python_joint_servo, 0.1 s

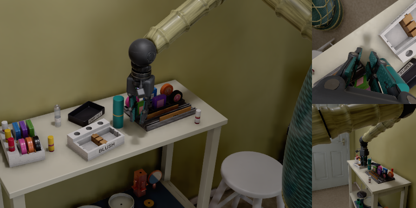R joints 110 26 60 106 103 65 -33, 694 -7 80, 0 0 -100, 96 27 0, 22. Torso joints 607. Base. Camera -4 1143 953, 41 -75 -52, -85 -52 6
arm.servo_j([1.922, 0.447, 1.046, 1.851, 1.795, 1.140, -0.574])
arm.gripper.move(0.022)
torso.move(0.607)
base.move(0.000, 0.000, 0.000)

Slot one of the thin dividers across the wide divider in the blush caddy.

arm.servo_j([1.954, 0.503, 0.998, 1.885, 1.801, 1.127, -0.305])
